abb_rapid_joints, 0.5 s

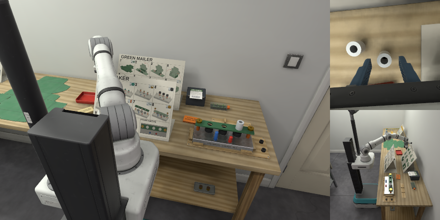R joints -31 68 48 -8 55 35, 737 376 79, 21 -1 -98, 0 -100 1, 53. Torso joints 588. Base. Camera -433 -248 734, 81 15 -57, 20 -98 3
MoveAbsJ [-30.9,67.9,47.7,-7.9,54.5,35.1], vmax, fine, tool0;
g_MoveTo 52.8;
Set_torso [587.9];
Set_base [0.0,0.0,0.0];

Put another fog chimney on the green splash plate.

MoveAbsJ [-31.1,69.7,47.5,-8.1,52.8,35.7], vmax, fine, tool0;
Set_base [0.2,0.0,0.0];
